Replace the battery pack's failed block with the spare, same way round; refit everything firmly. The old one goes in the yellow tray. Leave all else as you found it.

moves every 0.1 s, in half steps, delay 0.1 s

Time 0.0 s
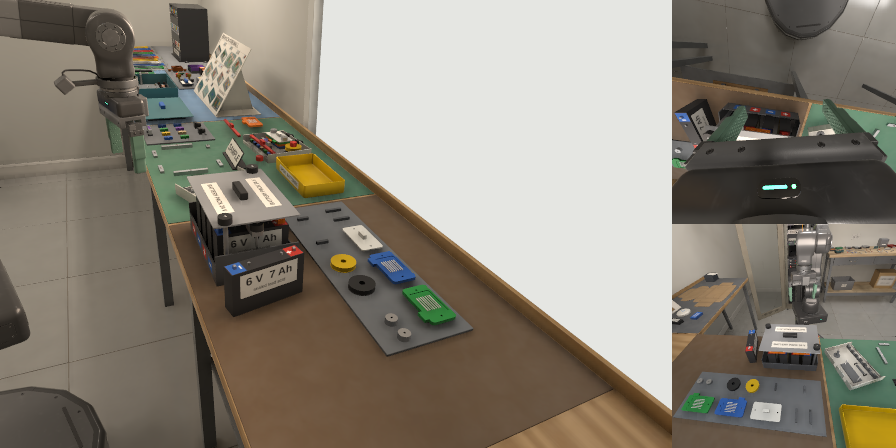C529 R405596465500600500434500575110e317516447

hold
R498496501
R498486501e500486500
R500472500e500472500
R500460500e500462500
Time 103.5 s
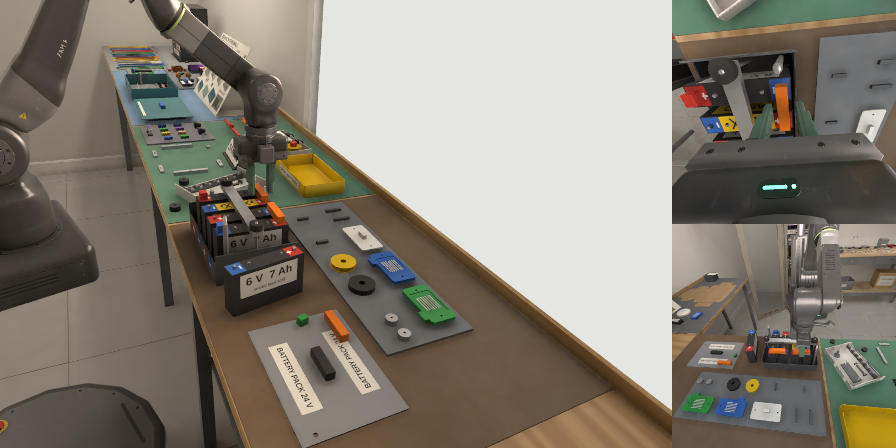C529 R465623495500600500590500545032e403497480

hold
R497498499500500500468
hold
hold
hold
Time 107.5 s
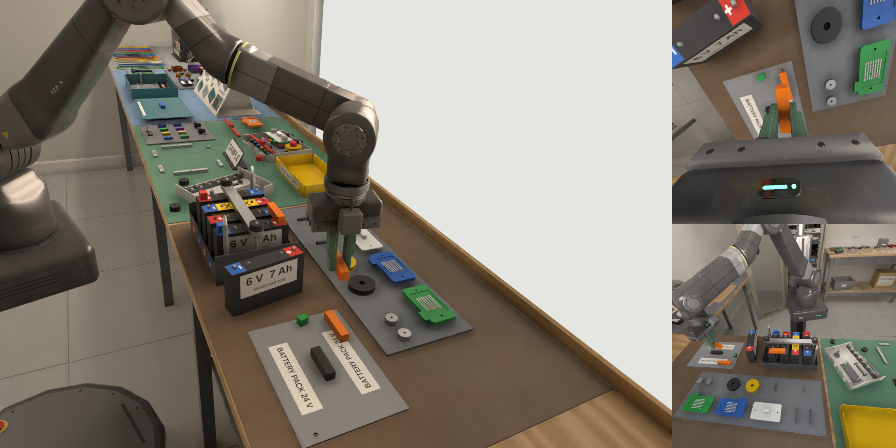C529 R511616409499600501597501526015e430515439

R543572415499508498500
R531594436497506499500
R520602459497504499500
R510590480499504498500
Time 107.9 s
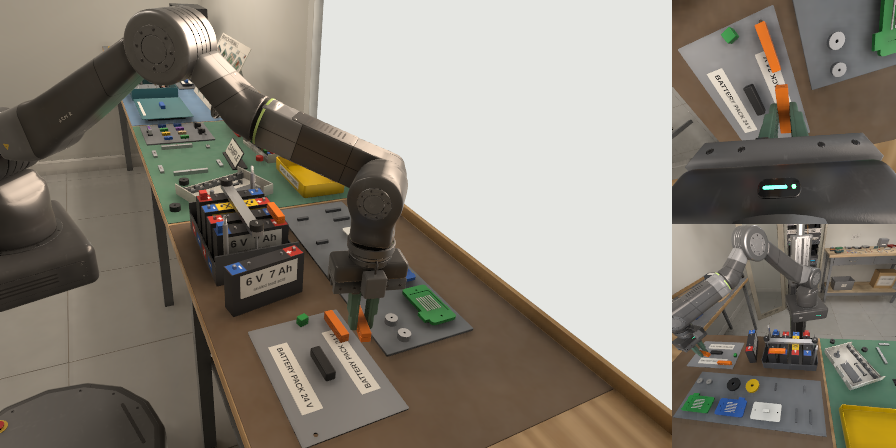C529 R519633393499600500598501521015e442533429

R504568492
R497544499
R496526501
R496512501
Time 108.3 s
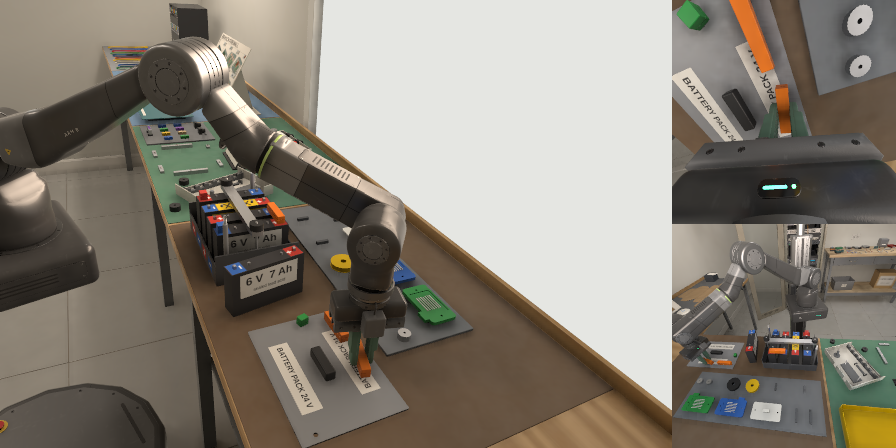C529 R520646391500600500598500520015e446543426

R498502501
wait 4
R499498503
hold
hold
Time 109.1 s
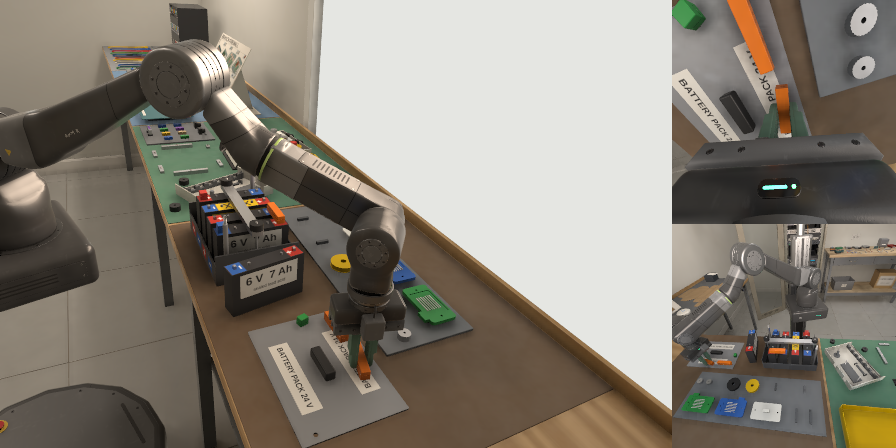C529 R521647391500600500598500520015e447544426

hold
R496498501500500500517
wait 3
R497498499
hold
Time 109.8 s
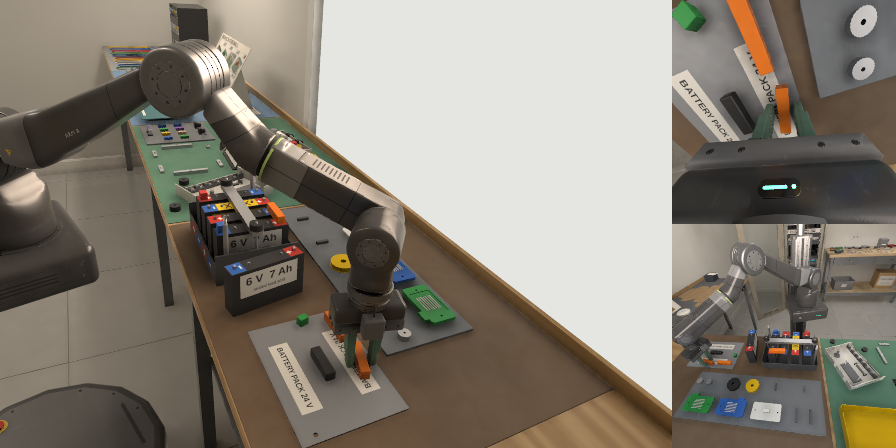C529 R520647391500600500598500520032e447544427

R498482501500504500508
R496454501500508500500
R494422506499516498500
R486400513500528500500
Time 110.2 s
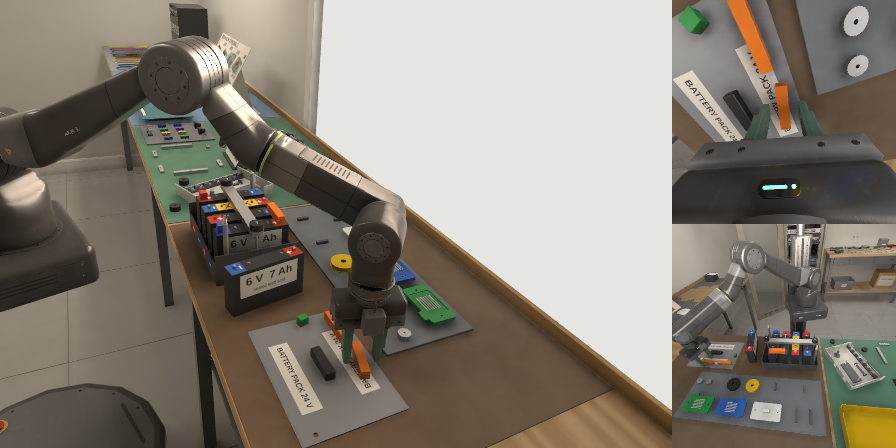C529 R521643391500600500599500517040e446542427

R475392526500538500500
R461398541500546500500
R448414558500550500500
R438432572500552500500
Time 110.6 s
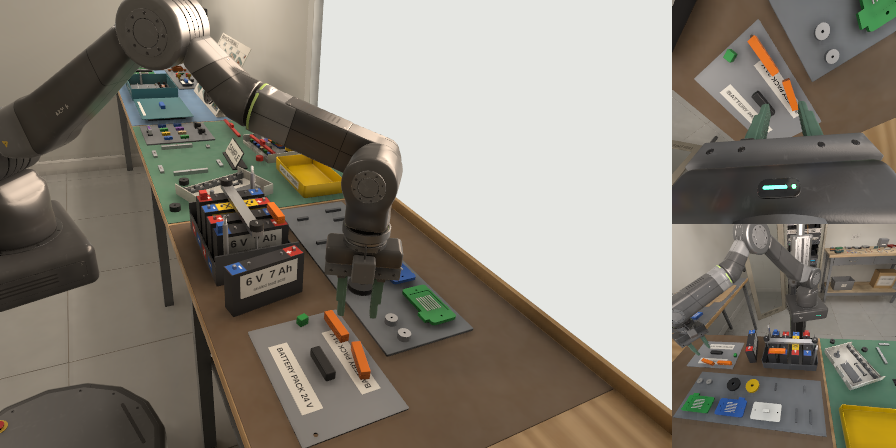C529 R516622397500600500600500491040e437526431

R430450579500554500500
R426468585503556501500
R424480587503556501500
R423488590500554500500
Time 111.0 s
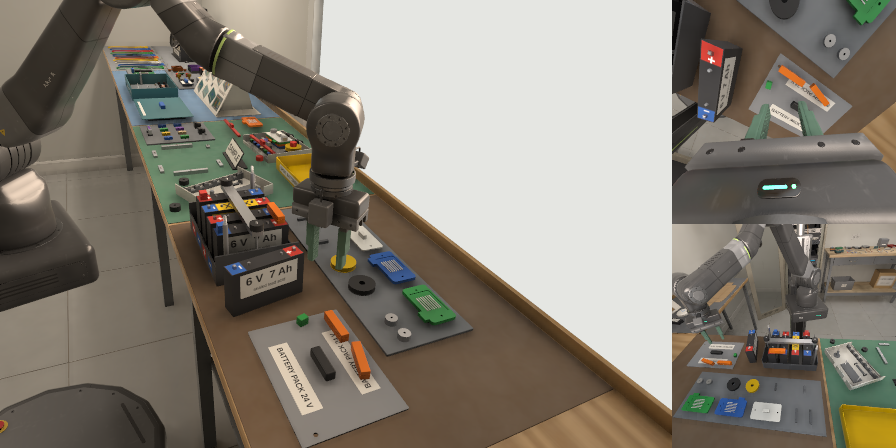C529 R502611413501600500588500453040e424508440

R421490591500554500500
R421492589500552500500
R422494588501548502500
R424496587503544501500
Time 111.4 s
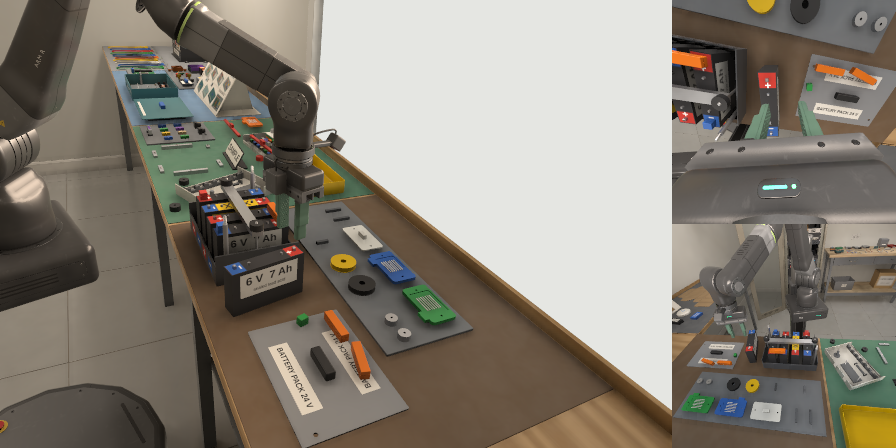C529 R485609432501600499563499422040e411497450

R430500579502538499500
R442508564500528500500
R462510543501518502500
R484506520
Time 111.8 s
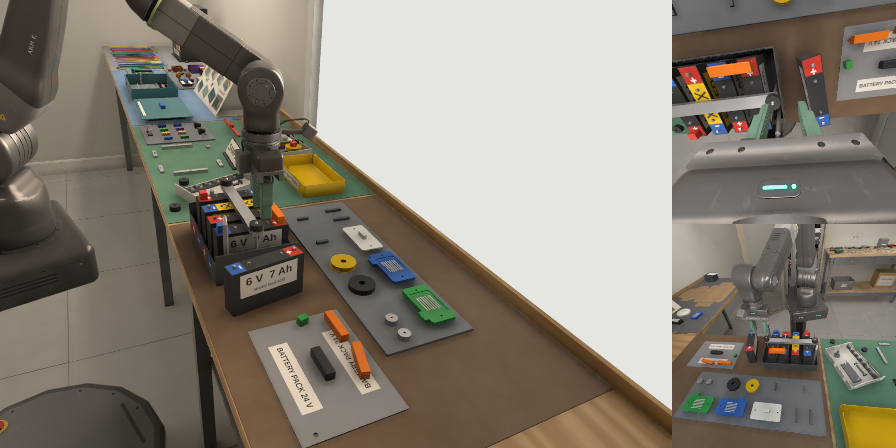C529 R471610449501600500539499408040e401491457

hold
R498498501
hold
R498512501
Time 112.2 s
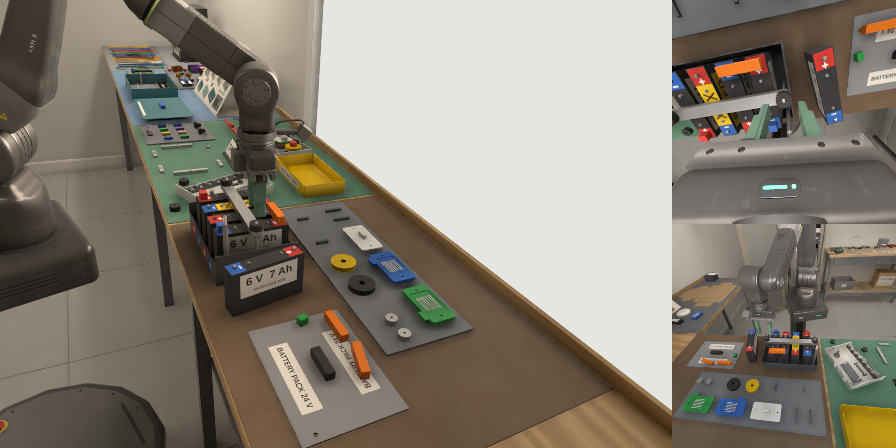C529 R469611451500600500536500407040e400491458

R496538501
R496550499
R496542499
R498524501499500498460
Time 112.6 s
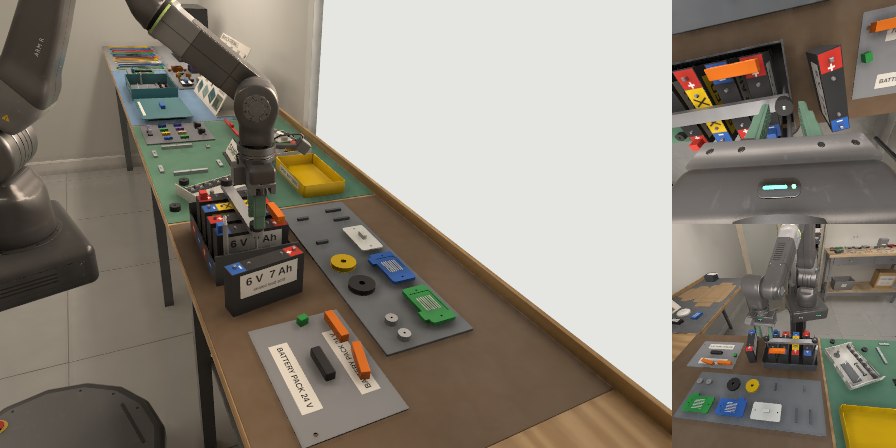C529 R469618451499600500536500407040e404493458

hold
hold
hold
hold
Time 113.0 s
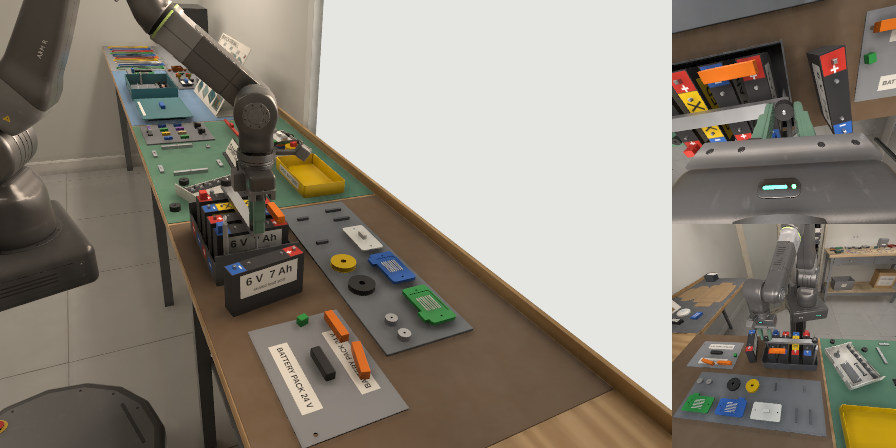C529 R469620451500600500536500407027e406494459

hold
R496498501500474500500
R496496501500426500500
R496494501500390500500
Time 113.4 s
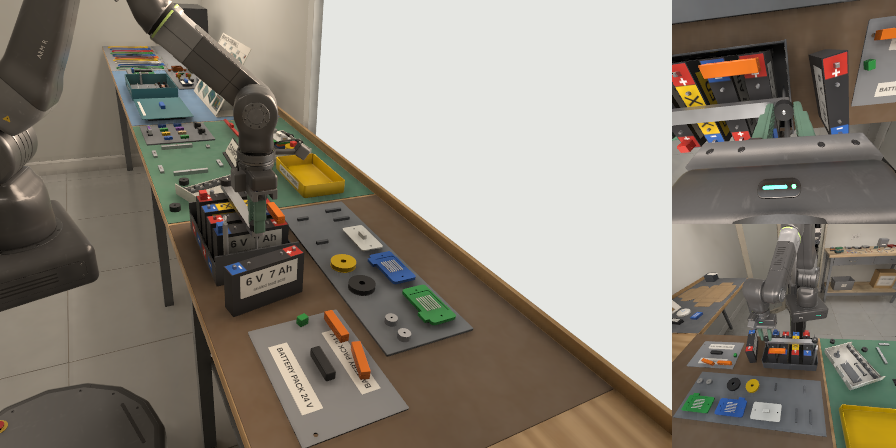C529 R469620451500600500549500413027e406494459

R497494499500380500500
R497494499500378500500
R497492499500378500500
R498492501500378500500
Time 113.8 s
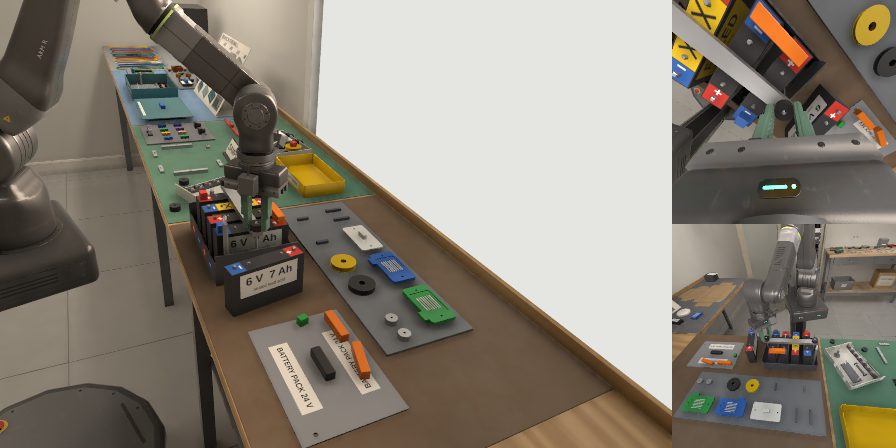C529 R469620451500600500598500483027e406494459

R498492501500378500500
R498492501500378500500
R498492501499380498500
R498492501499380498500
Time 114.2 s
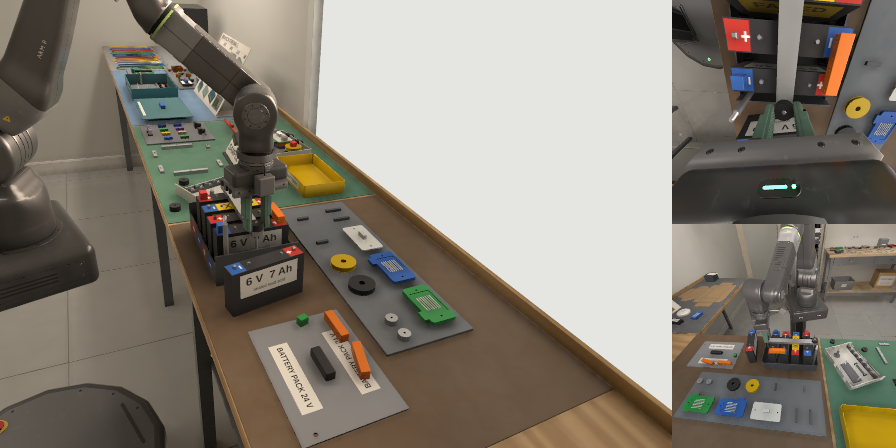C529 R469620451500600500575500566027e406494459

R498492501499378498500
R498492501499378498500
R498492501499378498500
R498492501499378498500
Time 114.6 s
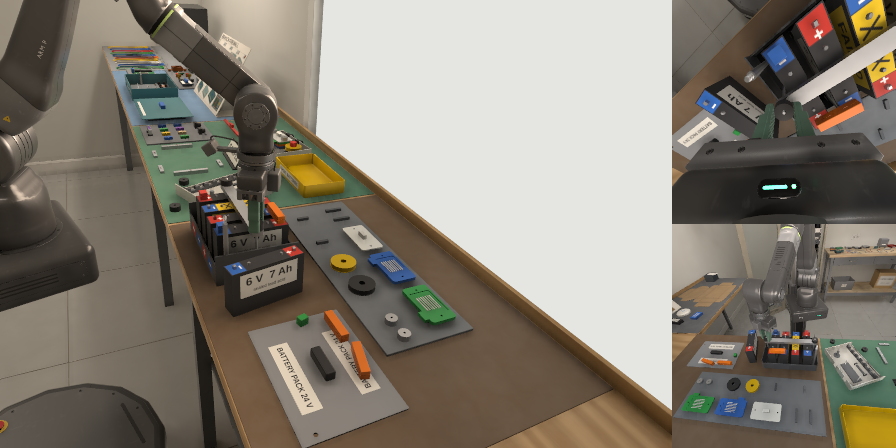C529 R469620451500600500496500600027e406494459

R498492501499378498500
R498492501499378498500
R498492501499378498500
R498492501499378498500
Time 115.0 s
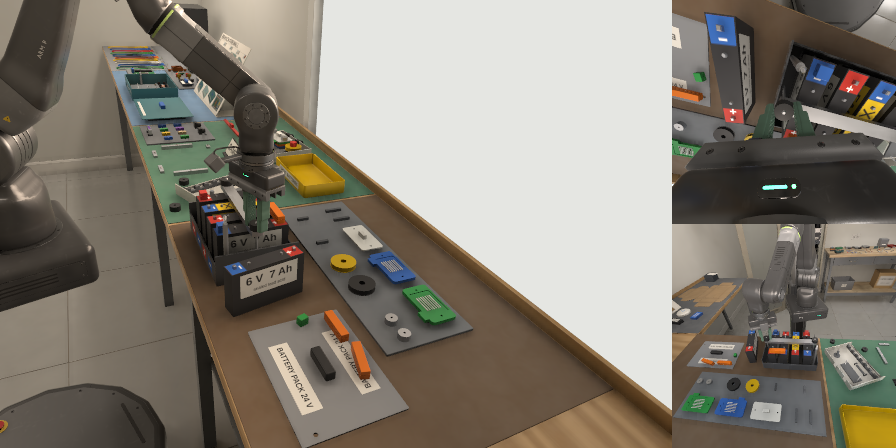C529 R469620451500600500419500559027e406494459

R498492501499378498500
R498492501499378498500
R498492501499378498500
R498492501501378497500
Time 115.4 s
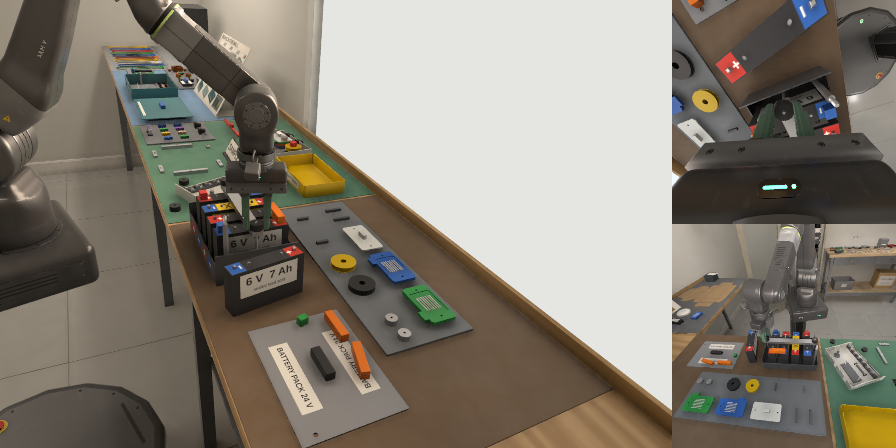C529 R469620451500600500404500473027e406494459

R496492501502378499500
R496492501500380500500
R496492501500380500500
R496492501500406500500
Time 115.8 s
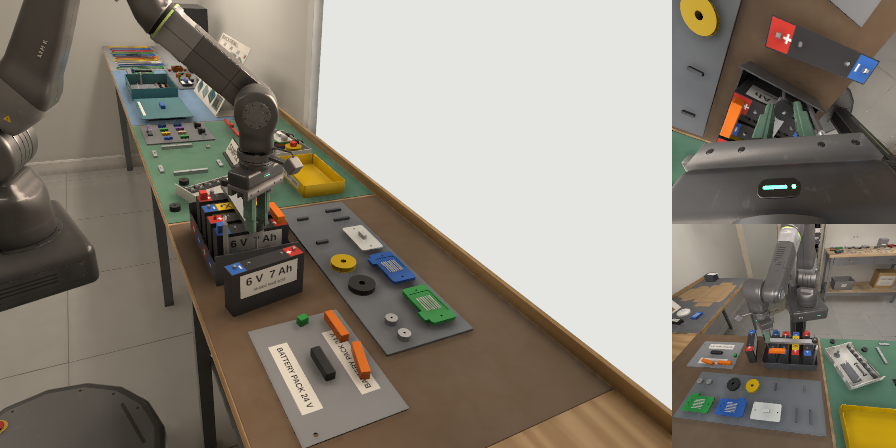C529 R469620451500600500461500408027e406494459

R496494501500452500500
hold
hold
R496494501500500500510
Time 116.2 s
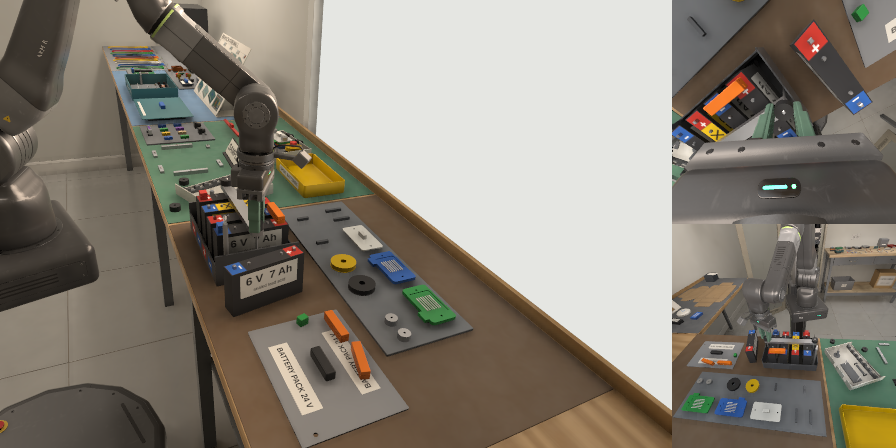C529 R469620451500600500492500400027e406494459

hold
hold
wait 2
R497498499
R497500499500510500500
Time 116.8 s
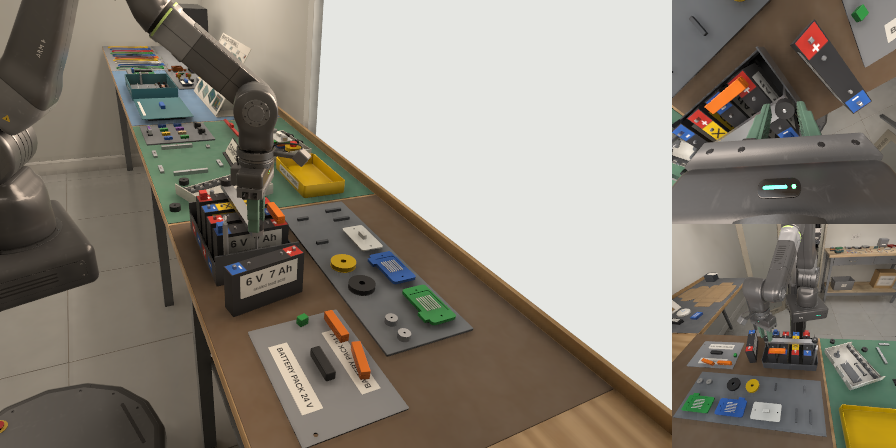C529 R469619452500600500492500400037e405494459

R497500499502550499500
R498498501502594499500
R498498501500618500500
R496498501500622500500
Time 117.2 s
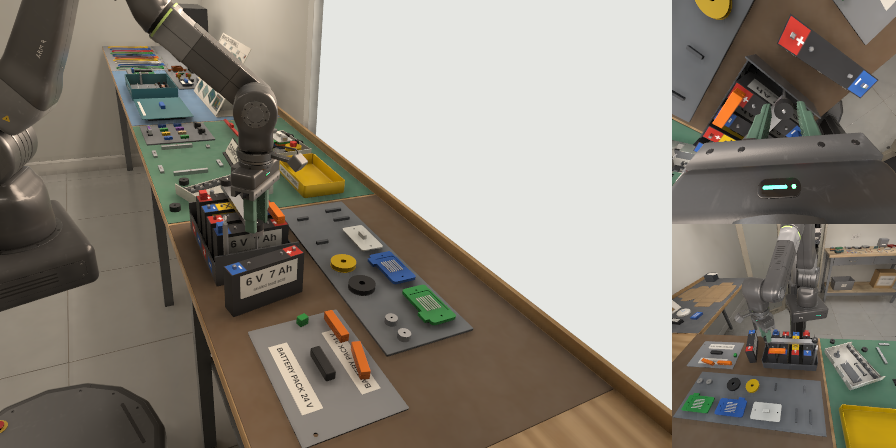C529 R469620451500600501458501409037e405494458

R496500501500622500500
R497500499500620500500
R497500499500620500500
R498498501500622500500
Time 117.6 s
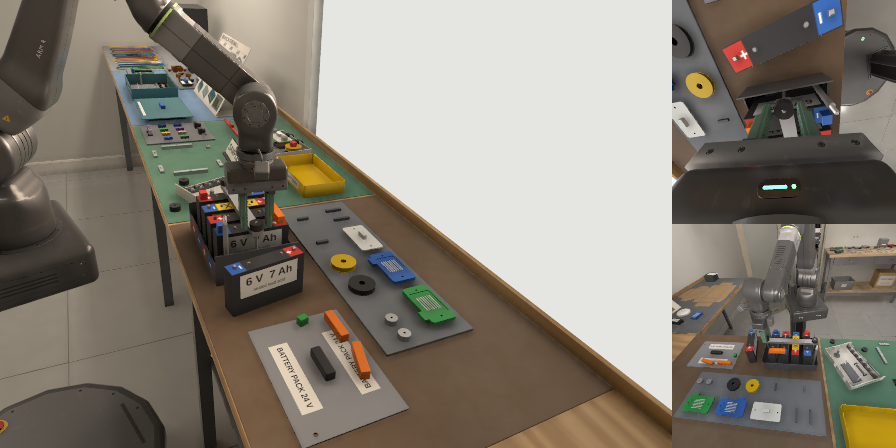C529 R469620451500600500403500476037e405494458

R496498501500622500500
R496498501500622500500
R498498501500622500500
R498498501502622499500
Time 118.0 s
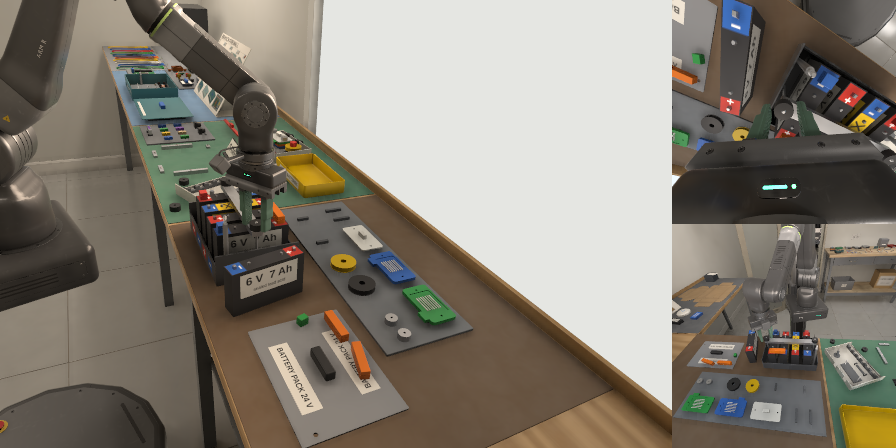C529 R469620451500600500421500561037e405494459

R498500501502622499500
R497500499500622500500
R498500501500620500500
R496498501500620500500
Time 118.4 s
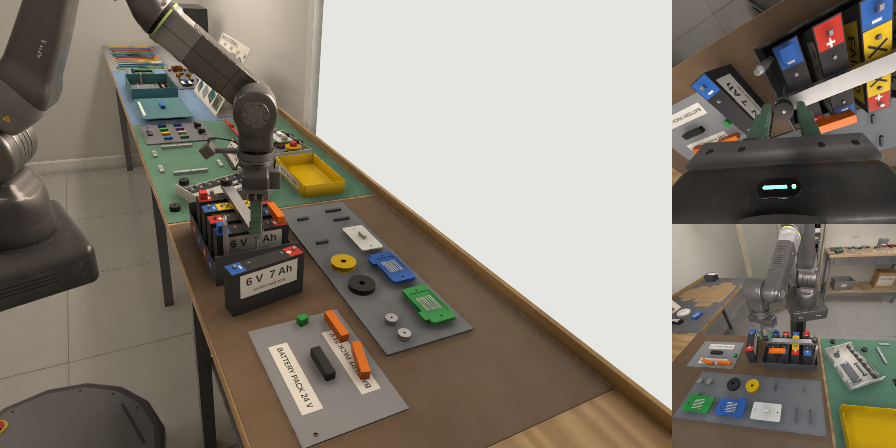C529 R469620451500600500499500600037e406494459

R496498501502622499500
R497498499502622499500
R497500499500622500500
R498500501500622500500
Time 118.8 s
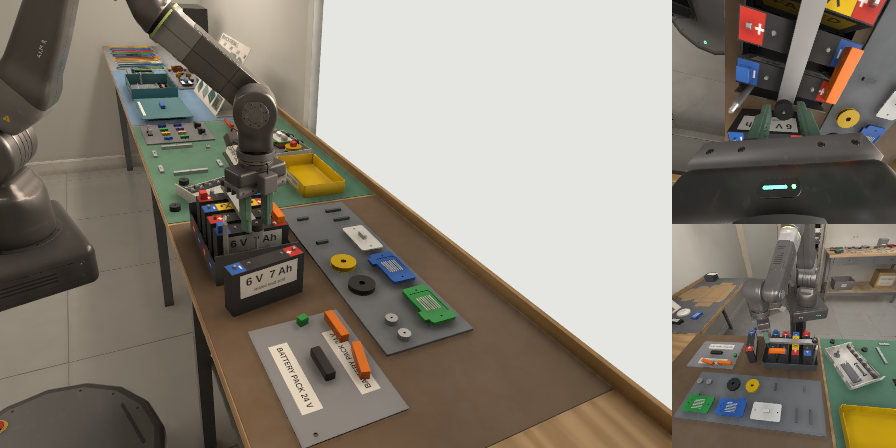C529 R469620451500600500577500563037e406494459

R498498501500622500500
R498498501502620499500
R496498501502620499500
R496498501500614500463
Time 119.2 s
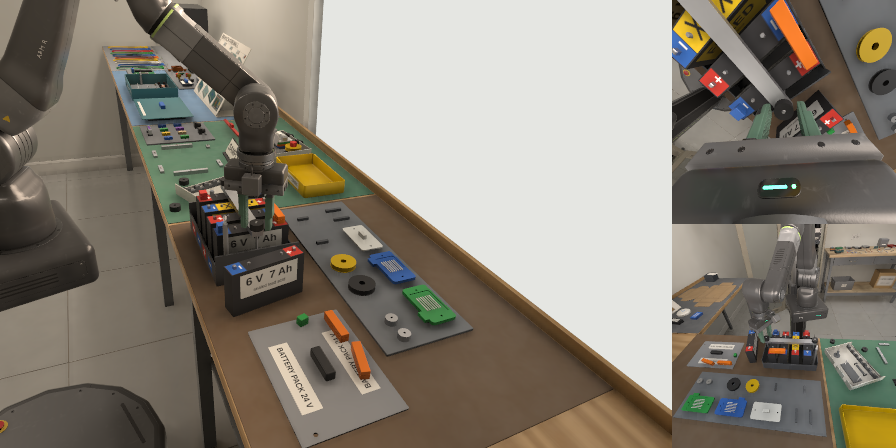C529 R469620451500600500598500479037e406494459

R498498501500572500500
R498500501500526500500
hold
R497500499500492500500
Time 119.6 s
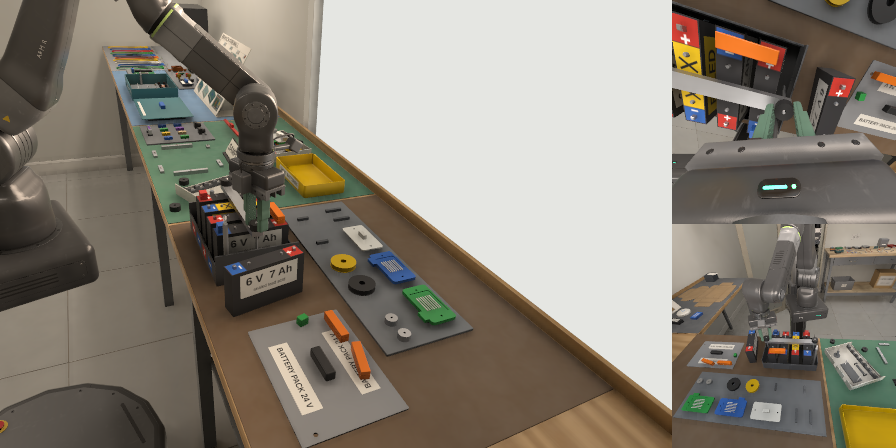C529 R469620451500600500573500432026e406494459

R497498499500450500500
R497496499500406500500
R497496499500384500500
R497494499499378498500
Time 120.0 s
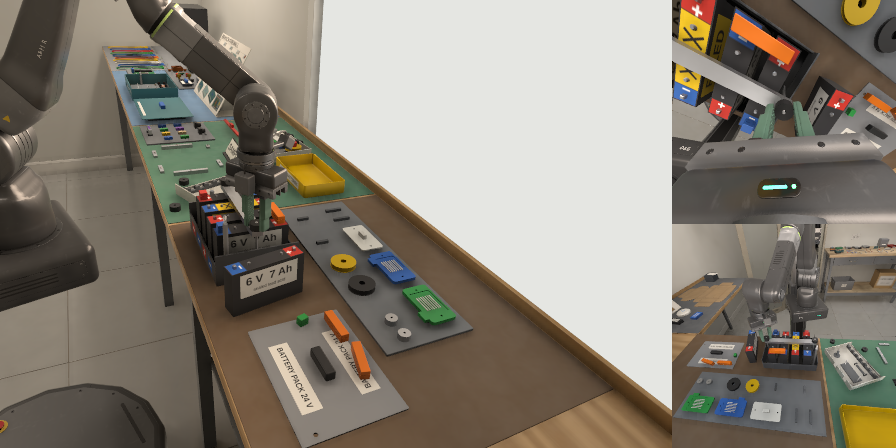C529 R469620451500600500592500461026e406494458

R498494501499378498500
R498494501499378498500
R498494501499378498500
R497494499499378498500
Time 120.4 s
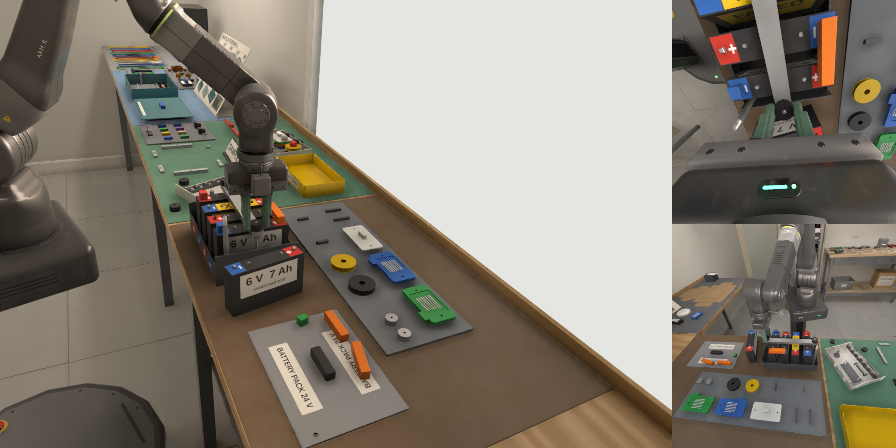C529 R469620451500600500588500547026e406494459

R498494501499378498500
R498494501499378498500
R498494501499378498500
R498494501499378498500
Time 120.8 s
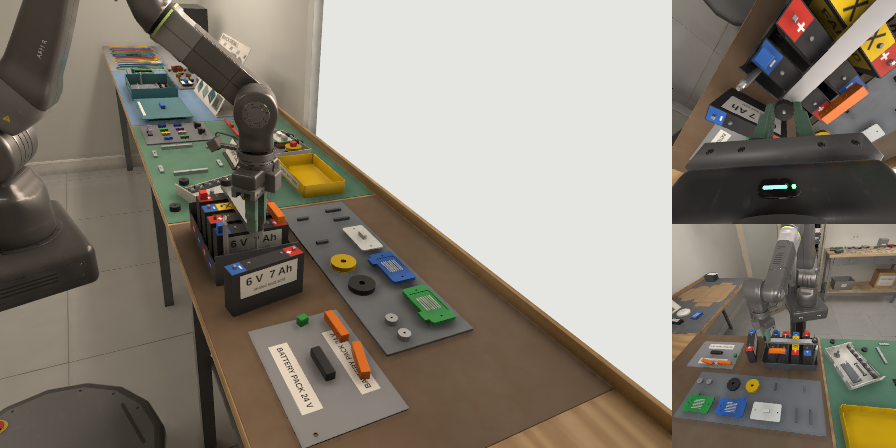C529 R469620451500600500518500598026e406494459

R498494501499378498500
R498494501499378498500
R498494501499378498500
R498494501499380498500
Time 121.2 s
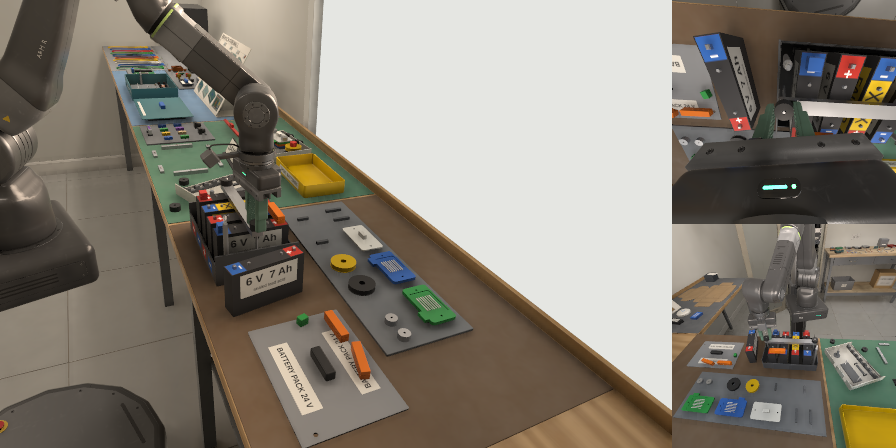C529 R469620451500600500434500575026e406494459

R498494501499380498500
R498494501499378498500
R498494501499378498500
R498494501501378497500
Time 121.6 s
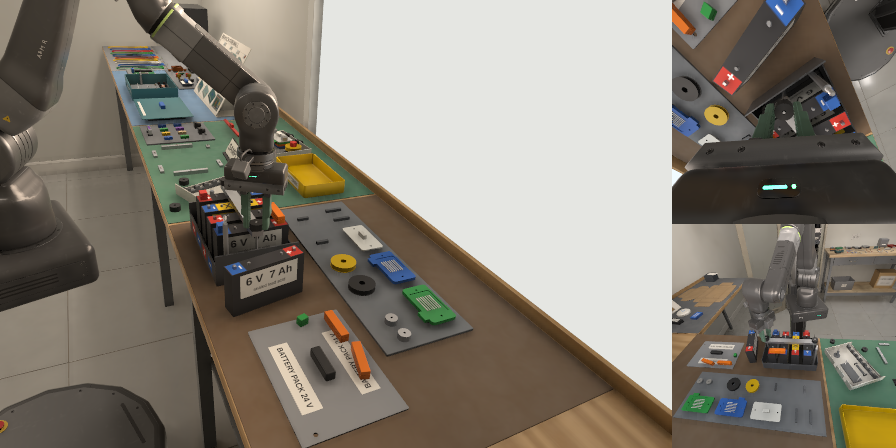C529 R469620451500600500400500496026e406494459

R498494501502378499500
R496494501500378500500
R496494501500378500500
R496494501500386500500
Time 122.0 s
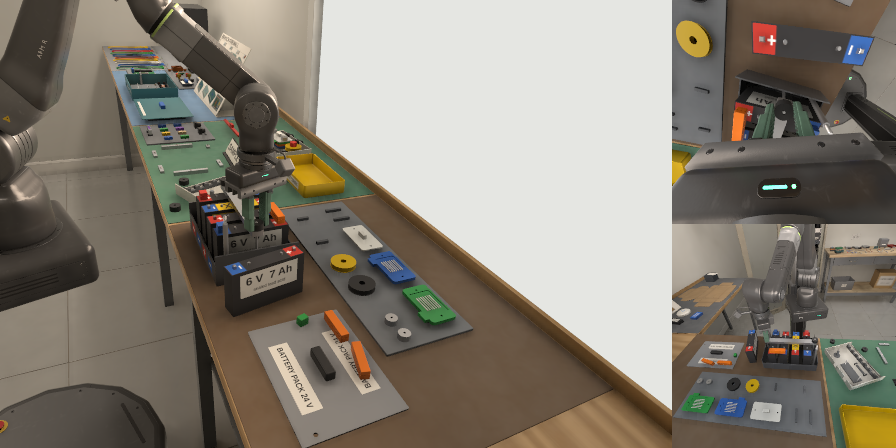C529 R469620451500600500441500419026e406494459

R496494501500428500500
hold
R496494501502496499500
hold
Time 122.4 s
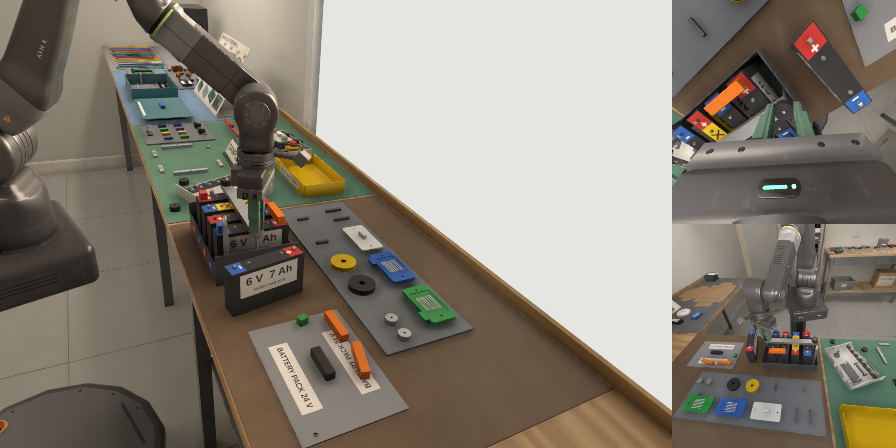C529 R469620451500600500492500400026e405494459

hold
R496494501500500500511
hold
hold
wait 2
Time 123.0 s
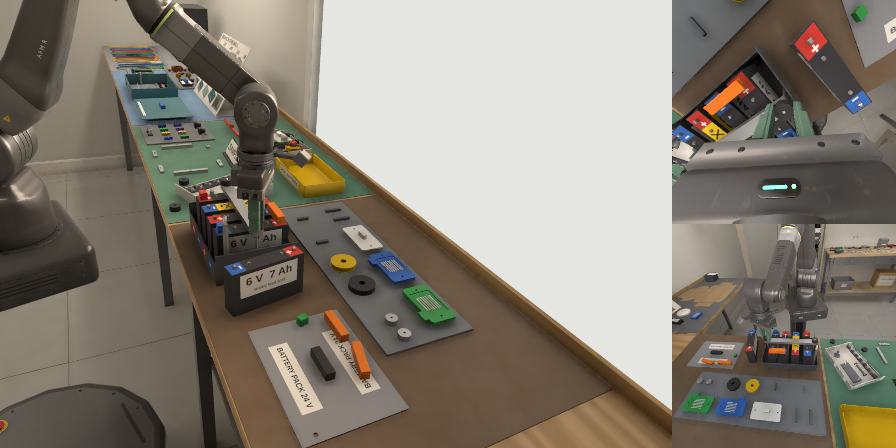C529 R469620451500600500492500400036e405494459

R497498499
R497500499500508500500
R498500501502550499500
R498500501502596499500
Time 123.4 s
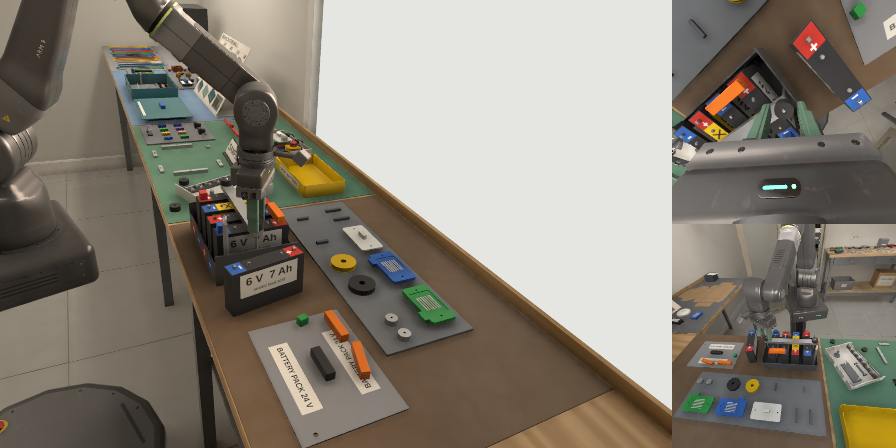C529 R469619451500600500486500401037e405494459

R497498499500618500500
R497498499500620500500
R496498501500620500500
R496500501500622500500
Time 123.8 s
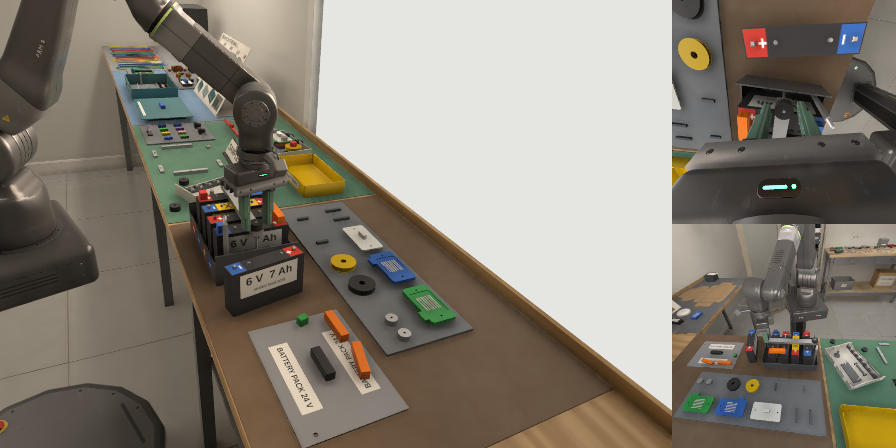C529 R469619451500600500416500445037e405494458

R498500501500622500500
R498500501500622500500
R498498501500622500500
R496498501500622500500
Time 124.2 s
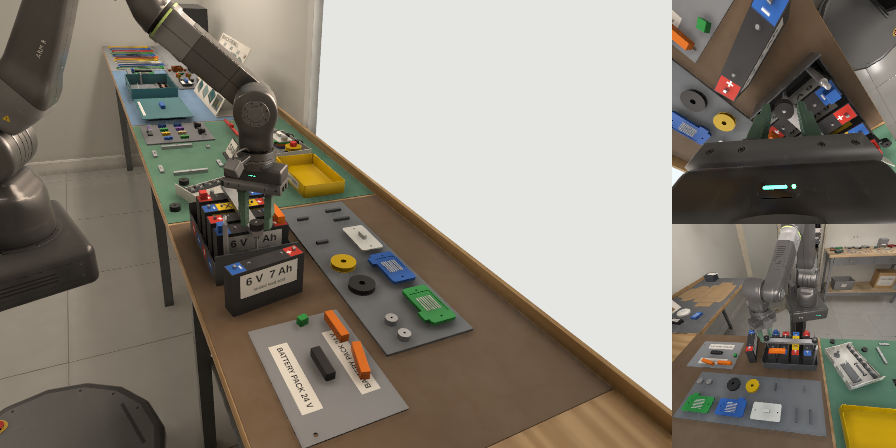C529 R469620451500600500405500532037e405494459

R498498501500620500500
R497498499502620499500
R497500499502622499500
R496500501500622500500
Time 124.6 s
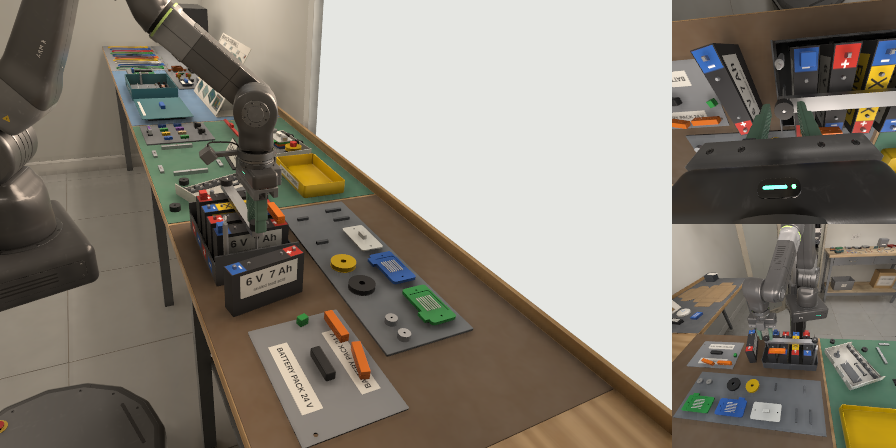C529 R469620451500600500465500594037e405494459

R496498501500622500500
R498498501500622500500
R497498499502622499500
R498500501502622499500
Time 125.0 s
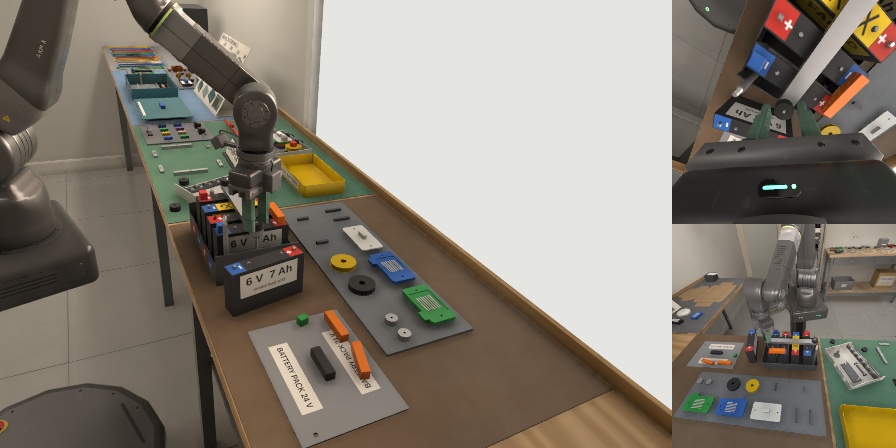C529 R469620451500600500552500585037e405494459

R498500501500622500500
R498500501500620500500
R498498501500620500500
R496498501502622499500
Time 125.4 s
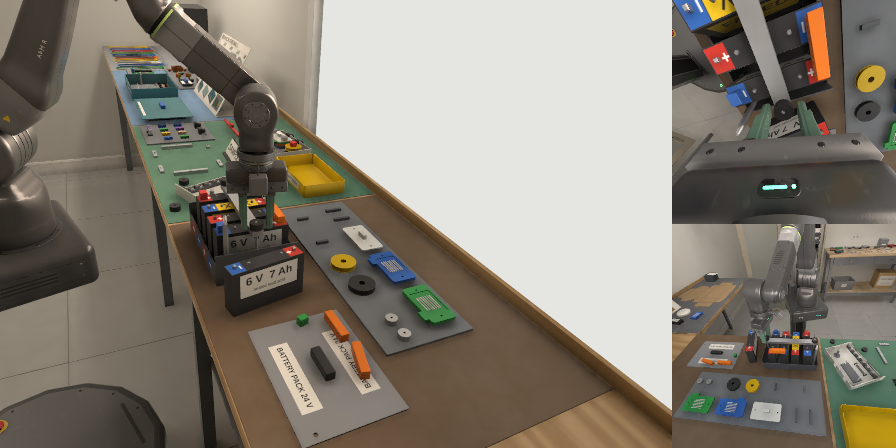C529 R469620451500600500599500513037e406494459

R496498501502622499500
R497498499500614500463
R497498499500572500500
R498500501500526500500
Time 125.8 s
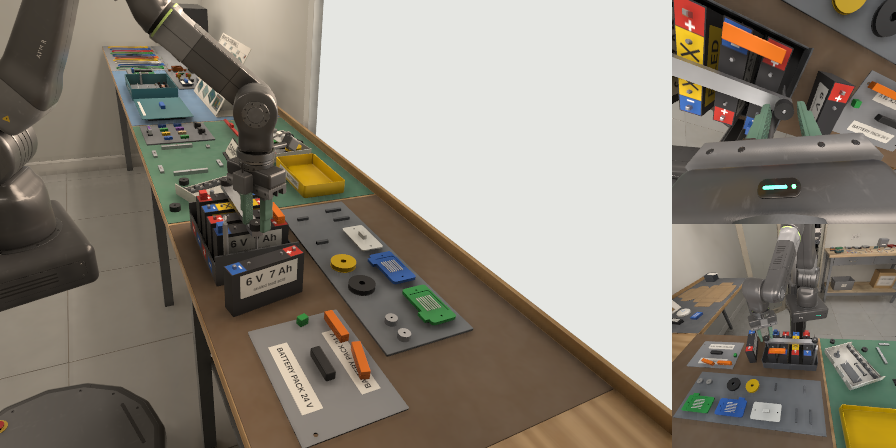C529 R469620451500600500576500435037e406494458

hold
hold
hold
R498498501500492500500
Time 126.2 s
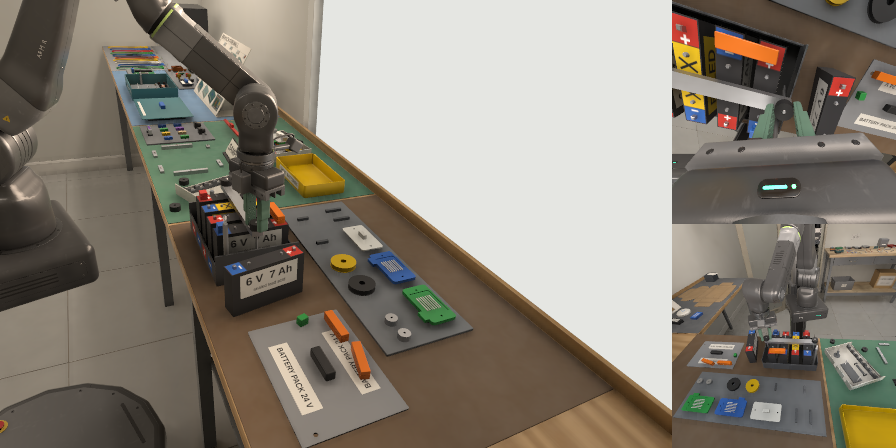C529 R469620451500600500573500432026e406494458

R498496501500450500500
R498496501499404498500
R498494501499384498500
R498492501499380498500
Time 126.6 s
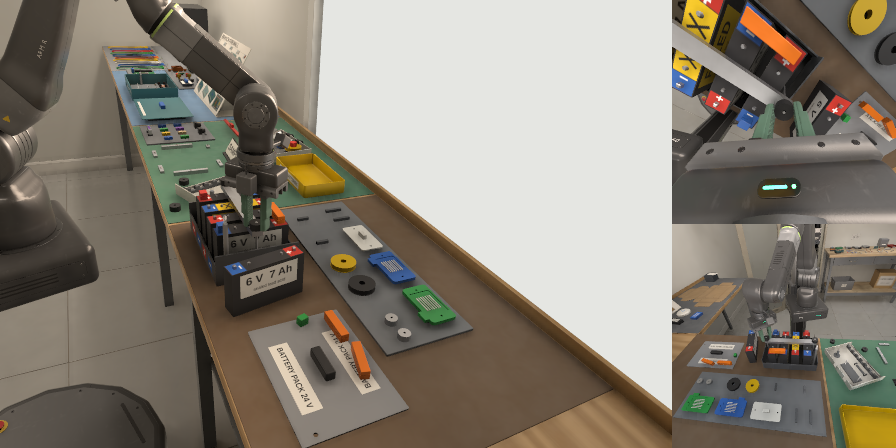C529 R469620451500600500596500472026e406494459

R498492501499378498500
R498492501499378498500
R498492501499378498500
R498492501499378498500
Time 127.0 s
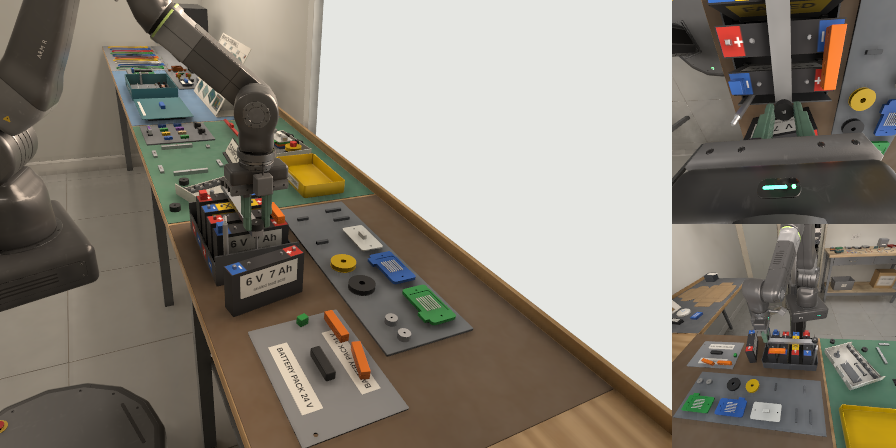C529 R469620451500600500582500557026e406494459

R498492501499378498500
R498492501499378498500
R498492501499378498500
R498492501500378500500
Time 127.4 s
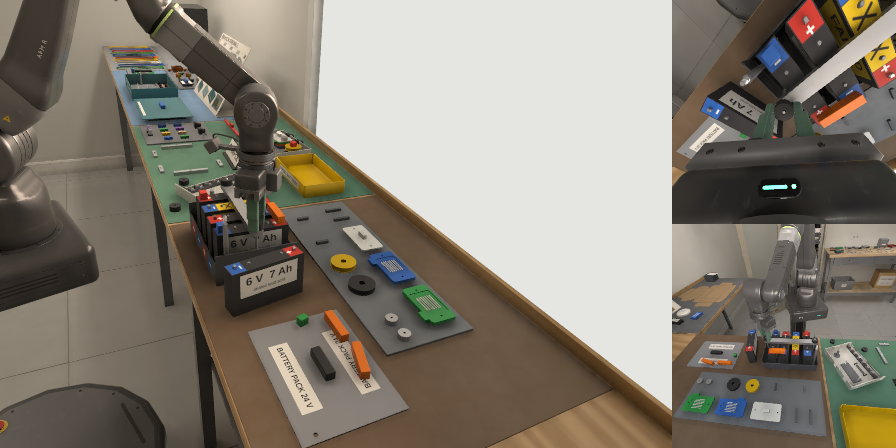C529 R469620451500600500506500600026e406494459

R498492501500378500500
R498492501500380500500
R498492501500380500500
R498492501500378500500
